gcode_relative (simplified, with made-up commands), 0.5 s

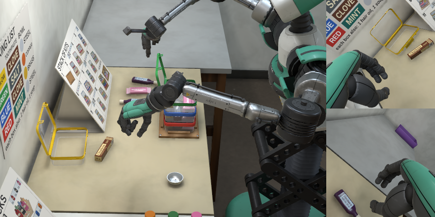R 579 -291 162, 3 -24 -97, 14 -96 24, 33, tips 15 23 124, 24 71 125, 7 71 126, -10 40 66, -21 39 59. L 597 339 206, 9 -4 -100, -94 32 -10, 15, tips 15 -32 124, 24 -62 125, 7 -62 125, -10 -40 66, -22 -39 59. Base. Camera 525 1581 1075, -1 -84 -54, -100 0 1

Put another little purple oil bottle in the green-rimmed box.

T1 G91 G1 X16.5 Y-15.5 Z-81.7 A5.0 B0.5 C-20.6 S38.6
T1 M100 (thumb) -0.1 -1.4 0.0
T1 M100 (index) 0.0 2.0 0.0
T1 M100 (middle) 0.0 1.8 0.0
T2 G91 G1 X0.0 Y0.0 Z0.0 A0.0 B0.0 C0.0 S15.4
